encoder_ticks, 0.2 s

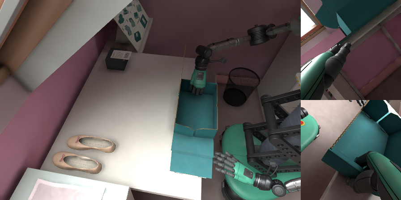R joints 44 32 -46 89 64 -80 -54, 479 -124 721, 0 -25 -97, 0 97 -25, 6, tips 16 45 123, 21 65 125, 4 66 125, -13 65 121, -28 64 109. L joints -29 2 14 92 130 -39 -132, 335 242 602, 64 -20 -74, -71 23 -67, 29, tips 55 -104 74, 27 -143 97, 5 -153 102, -18 -145 98, -40 -123 86. Torso joints 218. Base. Camera 595 624 1539, 13 -61 -78, -98 -18 -2
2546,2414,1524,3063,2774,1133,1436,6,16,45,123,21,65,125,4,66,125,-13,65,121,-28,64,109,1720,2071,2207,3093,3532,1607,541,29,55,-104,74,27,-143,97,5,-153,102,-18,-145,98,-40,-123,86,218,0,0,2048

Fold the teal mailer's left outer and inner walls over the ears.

2548,2413,1516,3065,2758,1131,1446,0,19,58,117,21,58,123,4,63,124,-13,62,121,-28,64,109,1734,2176,2169,3125,3508,1632,637,29,55,-104,74,27,-144,97,4,-152,103,-18,-145,97,-40,-122,85,217,0,0,2048
